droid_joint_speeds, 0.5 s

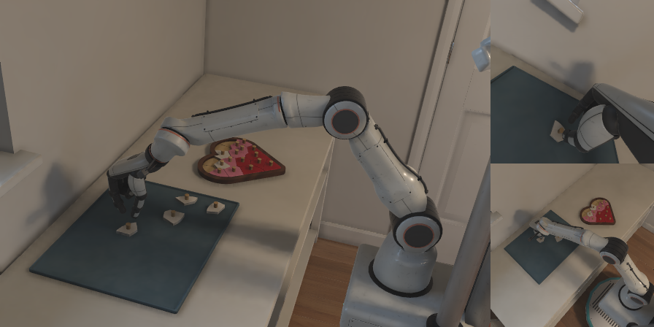R joints -12 32 79 -32 41 25, 801 131 856, 0 0 -100, 99 -16 0, 5, tips 21 47 177, 22 86 178, 9 62 105, -14 57 93, -31 55 84. Torso joints 364. Base. Camera 159 1271 1775, 24 -83 -50, -95 -31 7

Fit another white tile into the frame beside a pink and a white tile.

[0.00, 0.02, 0.06, -0.01, -0.10, 0.08, 0.96, 0.000, 0.000, 0.000, 0.000, 0.000, 0.000, 0.000, 0.000, 0.000, 0.000, 0.000, 0.000, 0.000, 0.000, 0.000, 0.000, 0.000, 0.000, 0.000]
